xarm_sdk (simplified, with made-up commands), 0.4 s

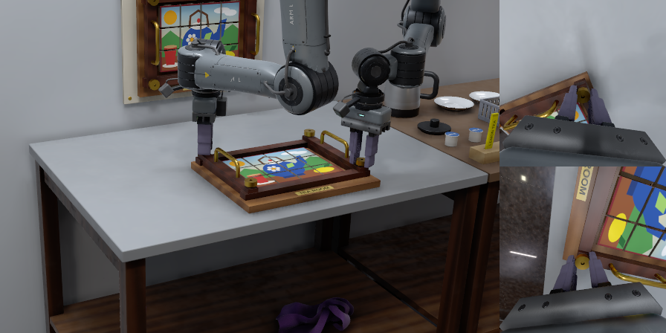R 24 -35 57, 1 0 -100, 100 9 1, 26. L 317 157 57, 0 0 -100, 61 -80 0, 24. Base. Camera -885 1431 707, 60 -71 -37, -76 -65 3
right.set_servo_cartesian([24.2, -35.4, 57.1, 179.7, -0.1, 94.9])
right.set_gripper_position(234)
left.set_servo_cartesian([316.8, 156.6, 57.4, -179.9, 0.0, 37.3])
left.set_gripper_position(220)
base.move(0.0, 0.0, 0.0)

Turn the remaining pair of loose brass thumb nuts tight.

right.set_servo_cartesian([23.7, -35.7, 57.2, 180.0, -0.1, 104.6])
right.set_gripper_position(369)
left.set_servo_cartesian([316.9, 156.5, 57.5, -179.9, -0.1, 56.3])
left.set_gripper_position(356)
base.move(-0.1, 0.0, 0.0)
